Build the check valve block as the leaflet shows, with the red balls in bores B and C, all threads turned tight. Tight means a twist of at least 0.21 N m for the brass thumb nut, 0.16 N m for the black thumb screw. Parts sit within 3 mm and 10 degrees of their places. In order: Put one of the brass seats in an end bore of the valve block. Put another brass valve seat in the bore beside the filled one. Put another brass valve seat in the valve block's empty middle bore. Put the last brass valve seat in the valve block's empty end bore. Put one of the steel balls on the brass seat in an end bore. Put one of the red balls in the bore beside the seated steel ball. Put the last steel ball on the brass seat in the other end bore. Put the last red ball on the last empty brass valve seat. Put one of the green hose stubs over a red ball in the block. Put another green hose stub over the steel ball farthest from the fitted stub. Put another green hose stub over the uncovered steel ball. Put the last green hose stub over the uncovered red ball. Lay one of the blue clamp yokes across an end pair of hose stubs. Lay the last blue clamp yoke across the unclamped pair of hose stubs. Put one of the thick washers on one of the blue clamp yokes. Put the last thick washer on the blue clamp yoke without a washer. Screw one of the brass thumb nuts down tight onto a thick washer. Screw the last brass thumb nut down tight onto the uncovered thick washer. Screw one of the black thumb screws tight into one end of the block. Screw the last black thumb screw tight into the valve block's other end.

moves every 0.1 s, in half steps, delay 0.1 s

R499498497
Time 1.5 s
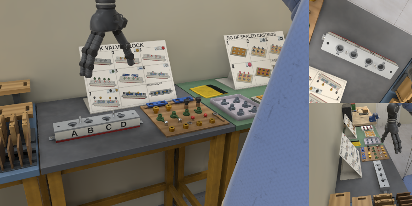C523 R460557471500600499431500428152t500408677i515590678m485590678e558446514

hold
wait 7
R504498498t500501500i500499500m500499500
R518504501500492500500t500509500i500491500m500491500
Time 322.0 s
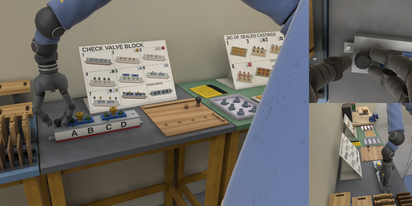C523 R410607470500600500585499553025t500475676i515523678m485523679e509463476

R504496498500392500500
R502498497500398500500
R503496499500404500500t500501500i500499500m500497499e496496484
R504498498498404499500t500505500i500496500m500494499e498506503
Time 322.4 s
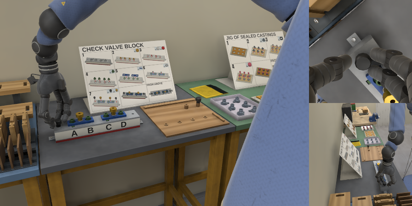C523 R410606470500600501522499597025t500475676i515523678m485523679e508456465

R503498499498404499500e499508509
R503498499500422500500t500505500i500496500m500501500e498508503
R502498497500460500500t500505500i500496500m500502500
Rt500499500i500496500
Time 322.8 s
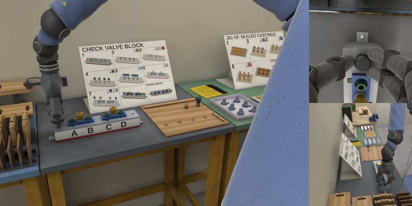C523 R411607470500600500458500591018t500479677i515520678m485520678e508456465

Rt500502499i500499499m500497499
R501498498500500500500t500506497i500496498m500492498
Rt500509497i500495498m500491498
R499498497500518500500e499520530
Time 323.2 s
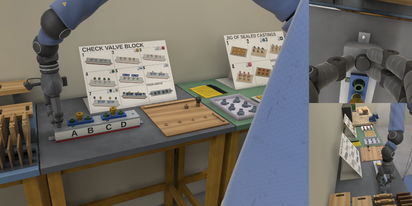C523 R411607470500600500453500588016t500481676i515519677m485520678e508456465

R498498496500556500500m500493498e505550579
R499498497499586502500m500492497e510584616
R499498497500598500500t500508497i500494498m500490497e509606618
R501498498500602500500t500509496i500493497m500489496e501594586
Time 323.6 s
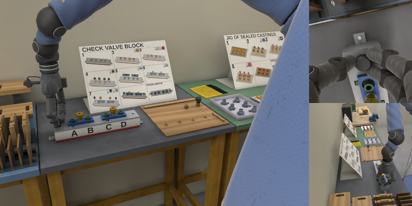C523 R410607470499600499495501600015t500482676i515518678m485520678e510464479

R501498498501604498500t500510496
R502498497501600498500i500494498
R500498496500586500500m500491497
R502498497500578500500
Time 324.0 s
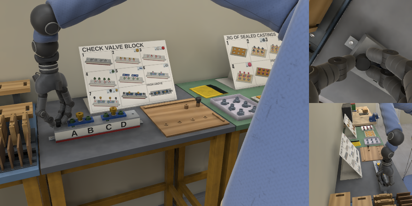C523 R410607470500600500563500578014t500482676i515518677m485519678e511478493

R504498498501574498500
R503498495501574498500e495530509
R503498495500574500500e494524506
R503498495500572500500
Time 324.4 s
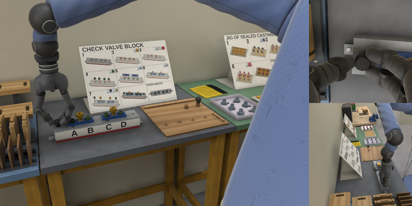C523 R410607471500600500594500534014t500481676i515517677m485519678e511485497

R503498495500574500500
R503498495500574500500
R503498495500572500500e493508496
R504498493500572500500
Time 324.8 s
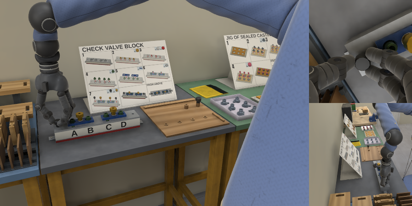C523 R410607471499600500598501482014t500481676i515517677m485519678e512490500

R504498493500574500500e494512499
R503498495498574499500e494504494
R501498494498572499500
R502498492500574500500e493510496
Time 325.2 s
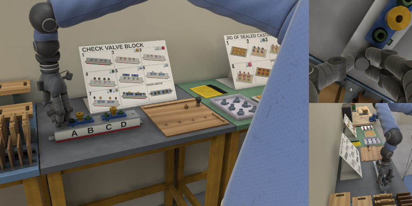C523 R410607472500600500571500430014t500480676i515516677m485518677e512490500

R504498493500574500500e493498492
R502498492500574500500e493508496
R501498494500572500500i500498499e494504494
R501498498500482500500e496502495
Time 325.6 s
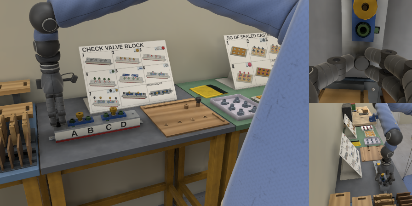C523 R410607472500600500532500405014t500480677i515516677m485517677e512489500

hold
hold
Rt500512495i500495499m500494498
hold
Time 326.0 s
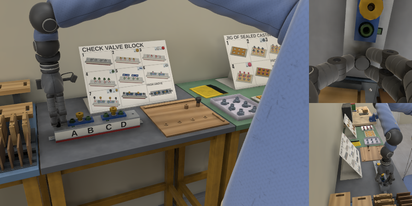C523 R410607472500600500545500411014t500481676i515518677m485517677e512489500

R502498497500502500500t500516493i500492497m500491497
R503498495500510500500t500521491i500487495m500487495
R503498495500518500500
R501498494500522500500
R502498492500524500500
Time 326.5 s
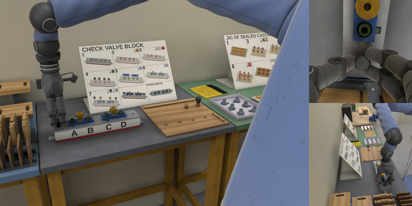C523 R410607472500600500538500408013t500481676i515516677m485517677e512490500

R502498492500524500500e493498492
R501498494500524500500e493484484
R501498494502524501500i500490497m500486495
R501496494500522500500
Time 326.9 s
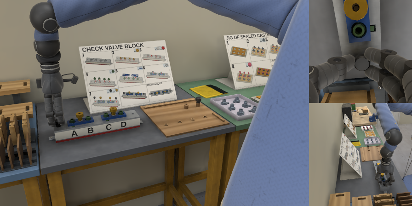C523 R411607472500600500522500402013t500481676i515515676m485518677e512488500

R501498494500518500500
R501498494500514500500
R500498493500510500500
R500498493500508500500
